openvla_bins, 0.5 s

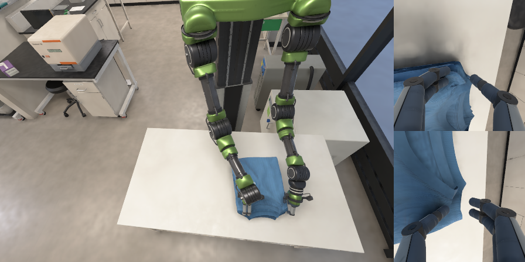R 268 427 973, 8 82 57, -11 57 -81, 36, tips 0 -27 145, 12 26 146, -12 25 147. L 498 414 960, 8 72 69, -20 69 -69, 37, tips 0 28 145, 12 -25 147, -12 -27 146. Base. Camera 1960, -8 -56 -83

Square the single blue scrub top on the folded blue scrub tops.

127 128 126 128 128 128 81 128 128 128 128 128 128 128 128 128 128 129 125 128 128 128 81 128 128 128 128 129 128 128 129 128 128 128 128
